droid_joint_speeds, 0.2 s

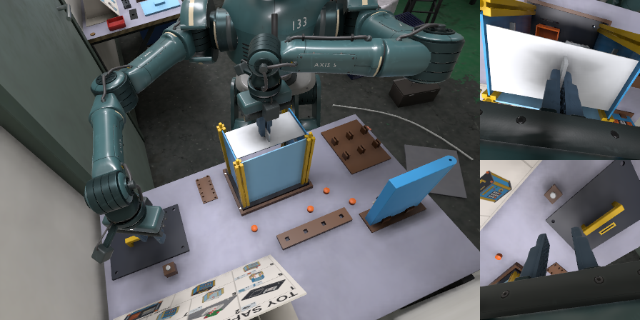R joints 93 32 -86 56 -91 95 27, 605 -275 160, 0 0 -100, -6 -100 0, 32. L joints 108 14 -87 104 109 -91 -63, 353 -24 237, 1 -3 -100, -43 90 -3, 3. Torso joints 330. Base. Camera 818 3 768, -57 -12 -81, -7 99 -10

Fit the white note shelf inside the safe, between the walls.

[0.00, 0.00, 0.00, -0.01, 0.00, 0.00, 0.00, 0.71, -0.09, -0.08, -0.11, 0.01, -0.11, 0.03, 0.04, 1.00, 0.000, 0.000, 0.000, 0.00]
